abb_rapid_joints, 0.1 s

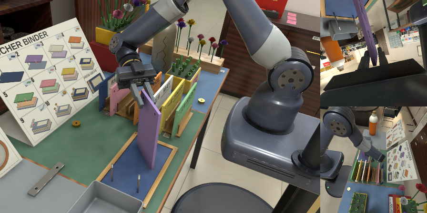R joints -9 56 80 47 100 -147, 394 216 195, -71 62 -34, -66 -75 1, 26. Torso joints 509. Base. Camera 158 784 621, 26 -77 -58, -91 -40 11
MoveAbsJ [-8.8,55.7,80.3,47.4,100.0,-146.9], vmax, fine, tool0;
g_MoveTo 25.8;
Set_torso [509.3];
Set_base [0.0,0.0,0.0];

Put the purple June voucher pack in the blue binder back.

MoveAbsJ [-8.9,55.5,80.5,47.3,99.6,-147.0], vmax, fine, tool0;
g_MoveTo 27.7;
